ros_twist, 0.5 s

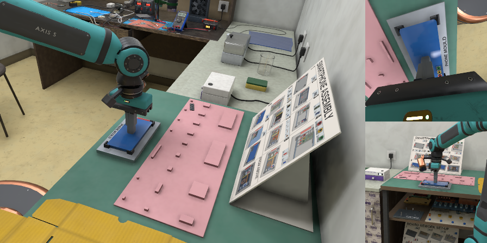R 434 295 36, 0 0 -100, -100 0 0, 0. Camera 749 -311 523, -21 81 -55, 95 31 9

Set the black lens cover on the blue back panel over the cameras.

twist: {linear: {x: 0.049, y: 0.111, z: 0.012}, angular: {x: -0.01, y: 0.01, z: -1.21}}
gripper: {position: 0.031}
